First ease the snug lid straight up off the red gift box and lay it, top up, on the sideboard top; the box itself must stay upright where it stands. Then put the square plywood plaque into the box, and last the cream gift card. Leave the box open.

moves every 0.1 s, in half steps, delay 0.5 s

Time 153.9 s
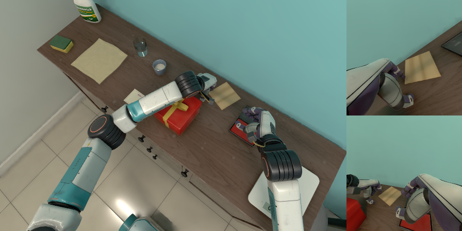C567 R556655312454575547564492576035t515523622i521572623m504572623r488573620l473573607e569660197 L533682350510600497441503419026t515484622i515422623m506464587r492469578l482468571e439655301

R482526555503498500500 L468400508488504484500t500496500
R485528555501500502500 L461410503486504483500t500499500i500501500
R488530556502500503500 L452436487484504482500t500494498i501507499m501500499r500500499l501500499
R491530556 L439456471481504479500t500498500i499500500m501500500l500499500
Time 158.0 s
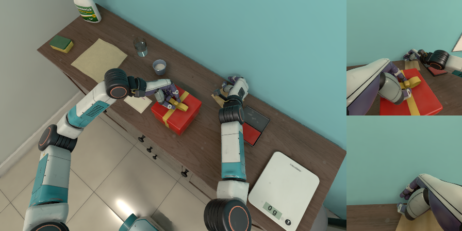C567 R554679364475567570581474553012t516535620i521560622m504564622r488564620l473568608e532649236 L498658329553574458438499421002t515468622i516437622m507464587r492469578l481468571e392662295

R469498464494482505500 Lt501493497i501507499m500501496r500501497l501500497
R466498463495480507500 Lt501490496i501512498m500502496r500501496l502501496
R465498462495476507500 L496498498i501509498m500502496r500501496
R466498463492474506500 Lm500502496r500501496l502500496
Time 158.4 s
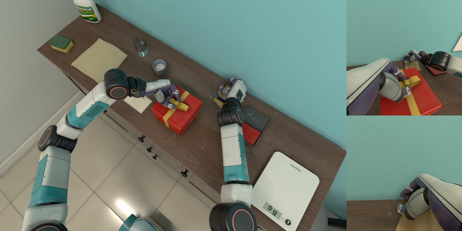C567 R551680361472567569579476556018t515531622i521564623m504565623r488565620l473567608e538650233 L497658329553574458438499421001t515464622i515433622m507464587r492469578l481468571e393662295

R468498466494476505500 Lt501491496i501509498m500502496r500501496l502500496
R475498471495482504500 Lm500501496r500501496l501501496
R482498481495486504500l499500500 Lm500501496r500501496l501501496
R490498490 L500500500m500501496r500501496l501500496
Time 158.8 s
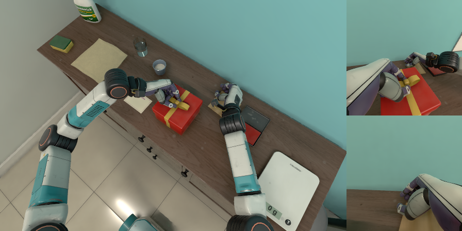C567 R544680353461568562572481567018t515531622i521564623m504564623r488565620l473567608e549652225 L498658329552574458438499421000t515461621i516434623m506464584r492469575l482468568e393662295

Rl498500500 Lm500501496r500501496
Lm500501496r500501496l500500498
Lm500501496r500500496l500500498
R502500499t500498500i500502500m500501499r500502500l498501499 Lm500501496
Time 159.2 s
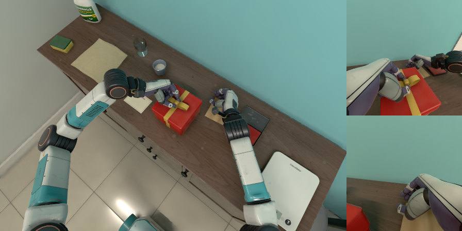C567 R537679346449569551560486579018t515531622i521564623m504564623r488565620l473567608e555651220 L497657329553574458438499421000t515461621i515434622m506466580r492471571l483469563e392662295

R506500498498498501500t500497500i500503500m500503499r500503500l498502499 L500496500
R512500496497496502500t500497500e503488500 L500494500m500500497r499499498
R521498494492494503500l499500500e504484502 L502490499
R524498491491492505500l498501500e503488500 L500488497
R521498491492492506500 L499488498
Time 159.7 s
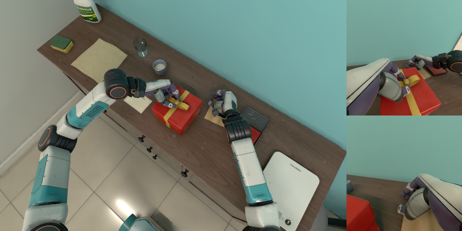C567 R536679345447569549558488581018t515531622i521564623m504564623r488565620l473568608e556651219 L497658329553574458438500421000t515461621i515434622m507468574r492472566l483470558e392662295

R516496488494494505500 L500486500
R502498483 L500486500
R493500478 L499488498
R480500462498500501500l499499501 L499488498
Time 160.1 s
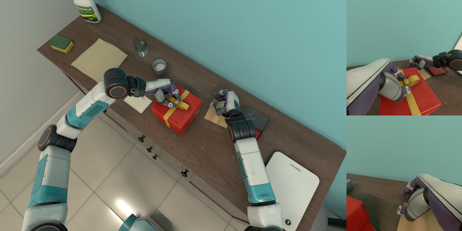C567 R538679344444570545555491583023t515528622i521567623m504567622r488567620l473569607e556649219 L497656329553574458438500421000t515460621i515434622m507468570r492471564l483469557e393661296

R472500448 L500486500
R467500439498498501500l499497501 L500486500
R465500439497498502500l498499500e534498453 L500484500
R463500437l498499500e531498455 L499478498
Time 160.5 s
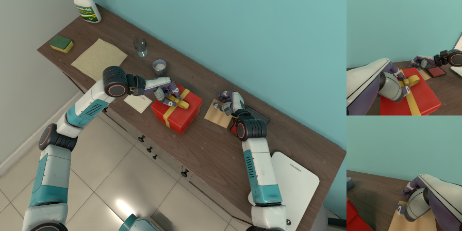C567 R541679341440570539552496585024t515528622i521567623m504567622r488568620l472570607e557648219 L498654329553574458438499421000t515460621i515434622m507468570r492471564l483469557e394660296

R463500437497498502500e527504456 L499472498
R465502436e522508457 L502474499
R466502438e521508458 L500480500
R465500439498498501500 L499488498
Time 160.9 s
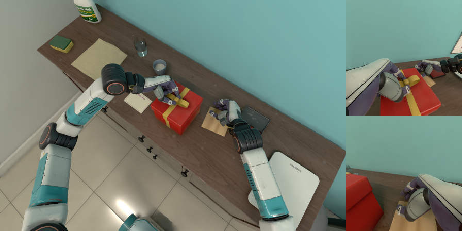C567 R536679331440570539552497586024t515528622i521567623m504567622r488568620l473570608e565649209 L497651329553574458438499421000t515460621i515434622m507468570r492471564l483469557e394659297

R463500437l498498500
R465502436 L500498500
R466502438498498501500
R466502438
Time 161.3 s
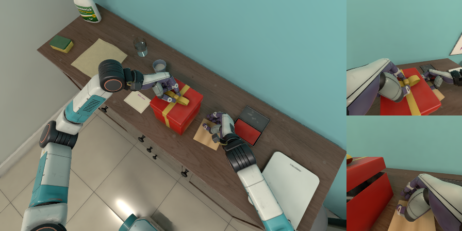C567 R529679318439570537551499586024t515528622i521567623m504567622r488568620l472570608e571649199 L497647329553574458438500421000t515460621i515434622m507468570r492471564l483469557e396657298

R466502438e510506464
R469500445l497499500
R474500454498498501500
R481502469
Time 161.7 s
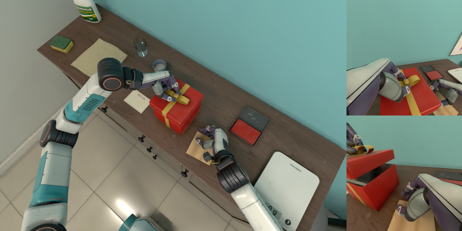C567 R521679303439570537551499586024t515528622i521567623m504567622r488568620l473569608e575652190 L497645329553574458438499421000t515460621i515434622m507468570r492471564l483469557e396657298

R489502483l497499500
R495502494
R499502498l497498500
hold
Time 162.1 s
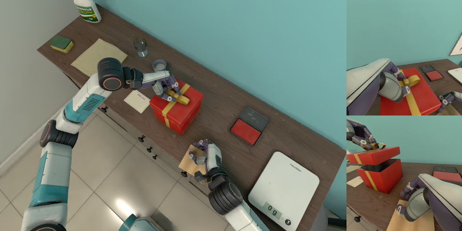C567 R514679290439570536550499586024t515528622i521567623m504567622r488568620l472569608e577654183 L497645329553574458438499421000t515460621i515434622m507468570r492471564l483469557e396657298

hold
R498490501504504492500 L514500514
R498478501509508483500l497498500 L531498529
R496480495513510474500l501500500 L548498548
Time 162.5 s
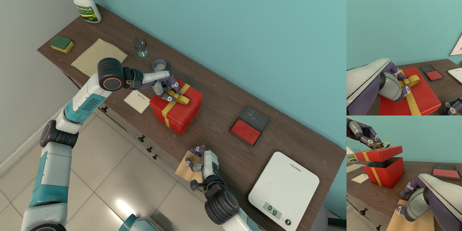C567 R511678285439570536550499587024t515528622i521567623m504567622r488568620l472570608e577655180 L497645329553574458438499421000t515460621i515434622m507468570r492471564l483469557e396657298

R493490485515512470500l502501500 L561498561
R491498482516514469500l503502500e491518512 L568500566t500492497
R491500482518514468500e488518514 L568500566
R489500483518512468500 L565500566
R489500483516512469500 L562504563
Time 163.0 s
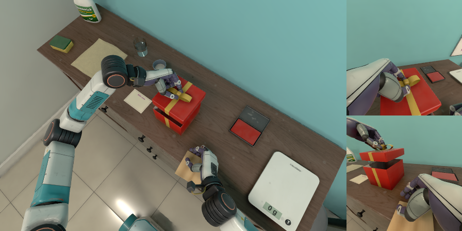C567 R511676285445573540552493585024t515528622i521567623m504567622r488568620l470568608e577655181 L501645332552574458438499421000t515460621i515434622m507468570r492471564l483469557e401657300

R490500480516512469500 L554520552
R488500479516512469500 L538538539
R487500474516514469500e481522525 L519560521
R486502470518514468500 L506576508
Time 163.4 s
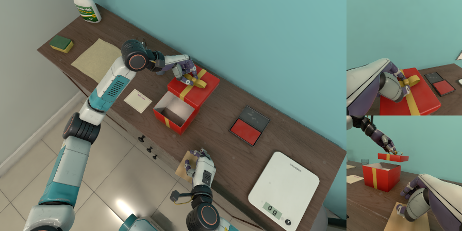C567 R510675282467578554556470577024t515528622i521567623m504567622r488568620l473570608e575658184 L515645346552574458438499422000t515460621i515434622m507468570r492471564l483469557e419653303

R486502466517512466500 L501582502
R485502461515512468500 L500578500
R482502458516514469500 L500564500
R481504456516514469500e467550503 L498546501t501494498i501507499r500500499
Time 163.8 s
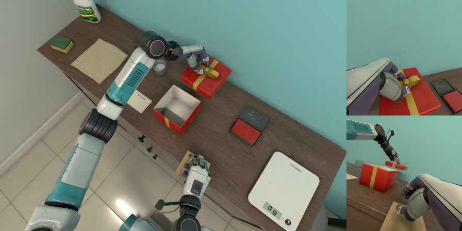C567 R509675278491575566553447567024t515528622i521567623m504567622r488568620l473570608e571664188 L526650358552574458438499422000t515460621i515434622m507468570r492471564l483469557e435647303

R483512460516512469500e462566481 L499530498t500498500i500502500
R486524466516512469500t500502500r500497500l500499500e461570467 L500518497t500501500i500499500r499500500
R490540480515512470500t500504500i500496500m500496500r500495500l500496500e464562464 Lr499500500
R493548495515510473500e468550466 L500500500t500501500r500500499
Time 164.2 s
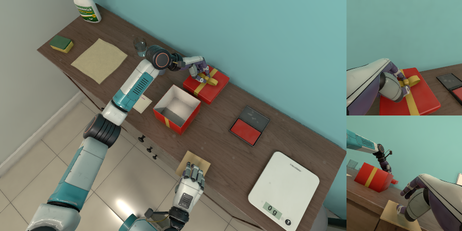C567 R507675271515565575543428554024t515528622i521567623m504567622r488568620l473570608e566670192 L527667359552574458438499421000t515460621i515434622m507468570r492471564l483469557e435655301

R504536515509506483500m500496501l500497500e479532470 Lt500501500i500499500r500500499
R515516529504502492500t500503499i500498500m500501500e491516479 Lt500503500i500497500
R518504529t501508497i500496499m500499499e500504490 Lt500509500i499493500m500500504r500500503l500500503
R515502522500500500500t500500501i500499500m500499500e503496500 Lt501513500i500493500m500499506r500501505l500500508
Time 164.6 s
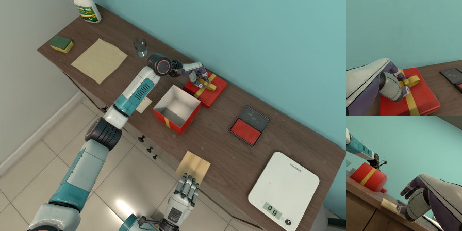C567 R504678262536549579529413540023t515529622i521567623m504567622r488567620l473570608e559683189 L527675359552574458438499421000t514461621i515433623m507468570r492471564l483469557e434659300

R507498512t500498501i500501500 Lt501511501m500498512r500498509l500500506
Lm500497508l500498509
Li500500501m500499504r500499504
Rt500501500i500498500m500498500r500497500l500498500 Li500502500m500499503r499499503l500498506
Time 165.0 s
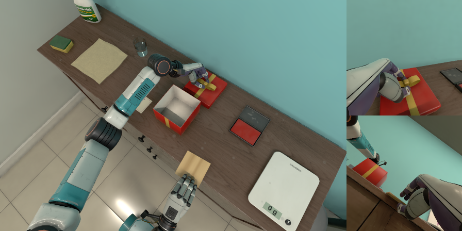C567 R505684264546538580519407533016t515532622i521563623m504563623r488563620l473566608e554690183 L527675359553574458438500421000t514463621i515432623m507468570r492471565l483469557e434659300

Rt500505500i500495499m500495500r500494500l500495500 Lt500501500m500499503r499499504l500499502
Ri500495499m500495500r500494500l500495500 Li500503500l500499502
Rt500504500i500495499m500495500r500494499l500494500 L499500498m499499503r500499503
Rt500504500i500495499m500495500r500494499l499494499 Lr500499502
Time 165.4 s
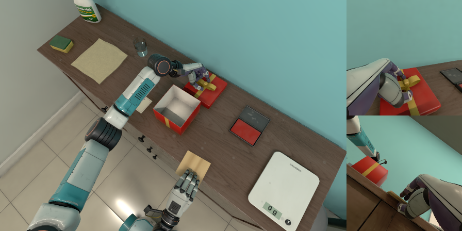C567 R507685268547537580519407532014t515533622i521562623m504563623r488563620l473565608e554690183 L527675359553574458438499421016t515476622i515424623m507466580r492470573l482469564e434659300

Rt500504500i500495499m500495500l499494499 Lm500499503
Rt500502499i500499500m500500499r500496500l500495499 Ll500500501
Rt501507497i500499500m500499499r500499500
Rt501512495i499497499m500498498r500499499
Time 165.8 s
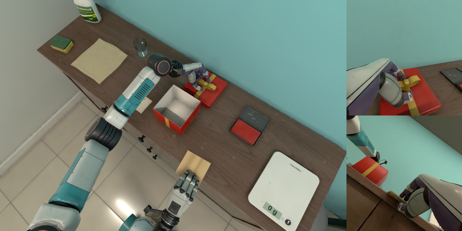C567 R507685268547537580519407532008t515536622i521559622m504559623r488558620l473562608e554690183 L527675359553574458438500421016t515477622i516426623m507465583r491469577l482468569e434659300

Rt501513495i499496499m500497499r500497499
Rt501513495i500494498m500496498r501497499
Ri500494498l500499500 Lr499500500
hold
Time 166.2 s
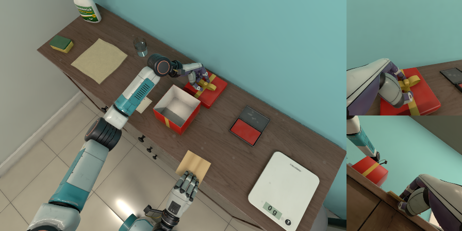C567 R507685268547537580519407532003t515537623i521554621m504555623r487553620l472554607e554690183 L527675359552574459438500421017t515477622i515428623m506464587r491468579l482467570e434659300

Lr500500499
hold
R500498500 L500496500l501500500
R500488500 L498482501
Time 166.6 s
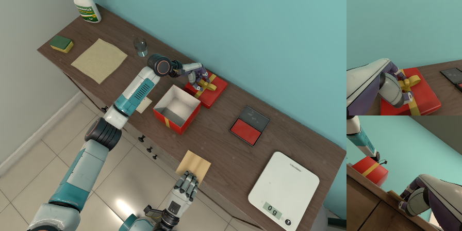C567 R507685268547537580518407532001t515539622i521554621m504555622r487553620l473552607e554690183 L527675359552574459438500421017t515477622i515428623m507464587r491468579l482467571e434659300

R504474505 L498462501
R515458519497500502500 L496438501
R528446536495502504500e520470525 L492424503
R540436550494502505500e523460533 L491418505
R543432558491502507500e521456537 L487422503
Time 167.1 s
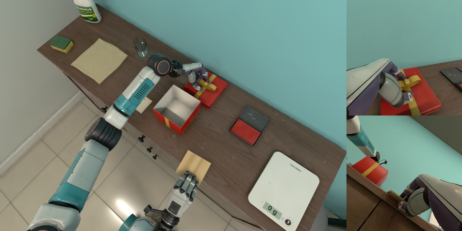C567 R507684268547537580518407532001t515539622i521554621m504555622r488553620l473552606e555690183 L527675359552574458438499421017t515477622i515428623m507464587r491468578l482468570e434659300

R536428558489502509500e515456544 L476432499
R526422559486502508500e506454553 L461446493500498500500e463484508
R516416556483504511500e495452565 L442466487e439502507
R505412552480504513500e485448575 L427480481500498500500
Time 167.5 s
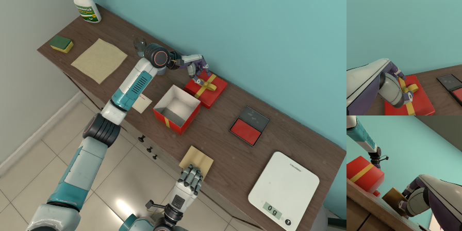C567 R512675273547540579521408535000t515540621i521555621m504554622r488552619l473552606e557686187 L526661359553574458438500421017t515477622i515428623m507464587r491468578l482468570e434654302

R496414554478504515500e475446581 L413496477500496500500
R488420556480504513500t500510496i499492498m500498500r500498499e463446583 L405502476500496500500
R473438562481504512500e450452582 L401506474501496502500
R459458568483504511500e439456578 L402506473
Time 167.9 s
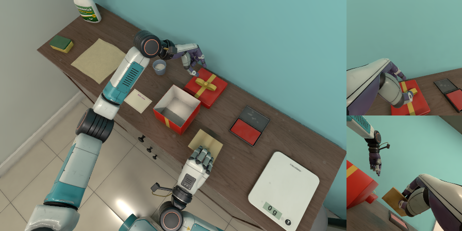C567 R519661285545549574526413542000t515540621i521555621m504554622r488552619l473552606e560676196 L521649359553574459439499421017t515477622i515428623m507464587r491468578l482468570e431648304

R447476572483504511500e429462574 L401506474500498500500
R438490577485504510500e429452569 L399506475498496501500
R434494580485502510500e437428562 L398508474498496501500
R435494576487502510500e444414552 L402506476500498500500
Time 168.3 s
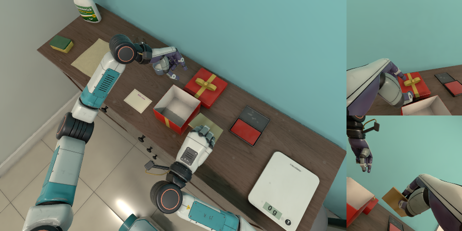C567 R518642299541566563537425555000t515540621i521555621m504554622r488552619l473552606e555665213 L500647354554575462442500418017t515477622i515428623m507464587r491468578l482468570e412652303

R450496560491502507500e453426537 L423504479500498500500
R467496542494502505500e467446523 L448502485
R486498521 L475502491
hold
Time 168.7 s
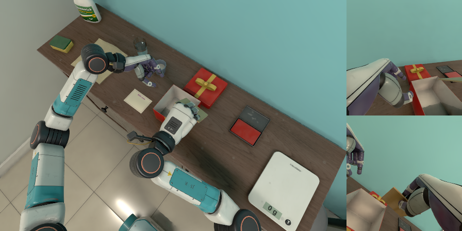C567 R505638315537577552545437563000t515540621i520555621m504554623r488552619l473552606e540655230 L479648348555576464445500416017t515477622i515428623m507464587r491468578l482468570e390654297

R503500500501500502500
hold
R502500499500500500500
hold
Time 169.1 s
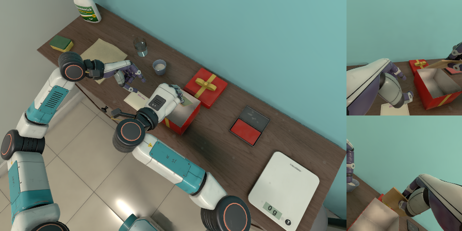C567 R495638327533583545549444567000t515540621i520555621m504554623r488552619l473552606e530639239 L464649344555576465446500416017t515477622i515428623m507464587r491468578l482468570e372650289

Lt500501500i500498500
R499498498 Lt500508502i500490500m499494511r500499503l500500502
Lt500519502i503480499m498476528r498489525l499496513
Lt500526500i505474496m498456532r495460542l494476531
L499498498t500524498i505479496m499446522r495438535l491447530
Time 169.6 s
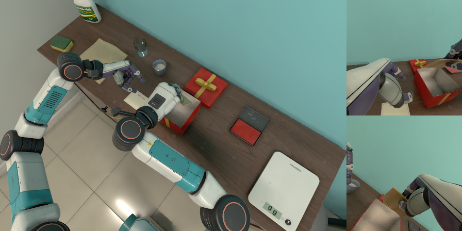C567 R495638327533583545549444567000t515540621i520555621m504554623r488552619l473552606e529638239 L463650344555576465446500416017t515477622i515428623m507464587r491468578l482468570e371650288

Lm500457509r498445515l492442514
Lm500475501r502467500l495460499
Lm500489500r502487497l499480493
Lm500496499r501492498l500491495
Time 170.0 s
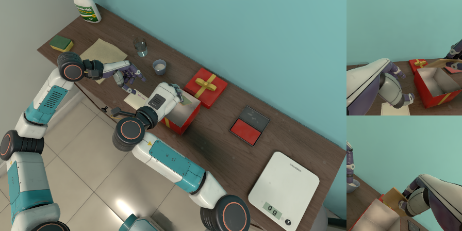C567 R495638327533583545549444567000t515540621i520555621m504554623r488552619l473552606e529638239 L464650344555576465446500416034t515486624i516417623m505456601r491466587l482467575e371650288

R501506502498500501500e506494498 L500502500t500496500i500503501m500504500r500500499l501503502
R505520506494498502500e510486497 L500510500t500492500i500506502m500508500r500505499l501509504
R510538510490496503500e513488494 L501518502t500490500i500509503m500511500r500510499
R511554514487494506500e518484494 L500526503t500490500i500510503m500511500r500510499l500507503
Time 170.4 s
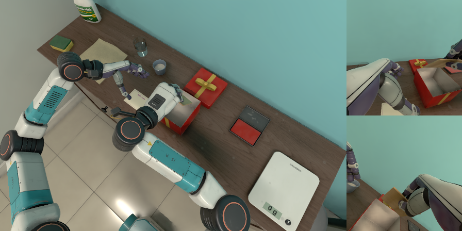C567 R495638327533583545549444567000t515540621i520555621m504554623r488552619l473552606e529638239 L463650344555576465446500416093t515509622i521397619m504399623r487402622l472407603e371650288

R514562517483494508500t499509497i500493498m501497499e518480494 L500530503t500490500i500510502m500511500r500510500l500507502
R518564519482494506500e513482494 L500534503t500489500i500510501m500511500r500510500l500507502
R515558516485494507500e509484495 L502532503t500490500i500511501m500511500r500511500l500508502
R511554511488494504500e508488497 L501532502t500493500i500511500m500511500r500511500
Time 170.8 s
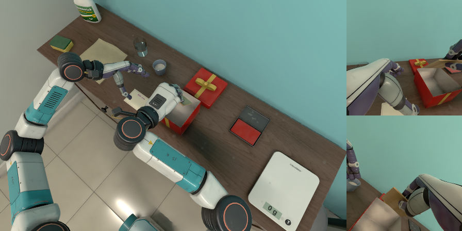C567 R496640327532584544549446568000t515540621i520555621m504554623r488552619l473552606e530637239 L463651344555576465446500416091t515505622i521399620m504400623r488399620l472405602e371650288

R505544506492496503500t500505498i500497499m500499499r500499500e503496500 L498532501t500494500i500511500m500505500r500511500l500505501
R504536505t500501500i500501500m499500500r500501500e502506499 L500532503t500494500i500508500m500505500r500505500l500506501
R502524503t500499500m500501500l500501500 L502532503t500493500i500503500m500504500r500504500
R504508499i500501500r500501500 L504532505t500503500i500502500m500502500
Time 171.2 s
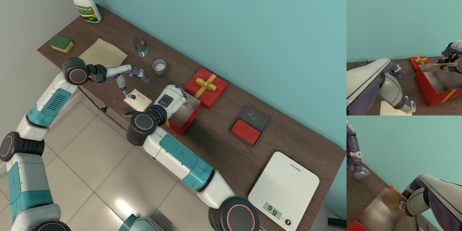C567 R499654331527590535548456576000t515539622i521554621m504554623r488552619l473552606e533633238 L464657345555576465446500416064t515493622i521412623m504414623r488412619l472415605e370652287

R502500499t500499500i500501500m500501500r500501500l500502500 L504534505t500498499i500504499m500503499
Ri500501500m500502500r500502500 L501532504t500501500i500501500m500501500
Rt500495500i500505501m500505500r500505500l500505501 L498528501t500496500
Rt500492500i500508502m500509500r500510500l499512501 L497520500t500498500i500499500
